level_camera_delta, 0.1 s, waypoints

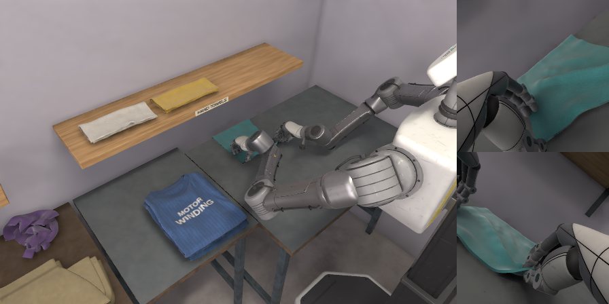R 250 1104 1305, -33 89 33, -62 -46 63, 0, tips 19 50 133, 26 63 136, 7 54 133, -11 53 131. L 68 1108 1195, -7 99 12, 55 14 -82, 44, tips 14 -21 134, 25 -81 135, 6 -81 136, -11 -81 131. Base. Camera 1139, 0 67 74, 100 0 0

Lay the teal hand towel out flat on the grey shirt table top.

R500500500499499499500t501515493i497484494m500498499 L501502499499500499499t499500500i500500500m500500500r500500500 B500499500
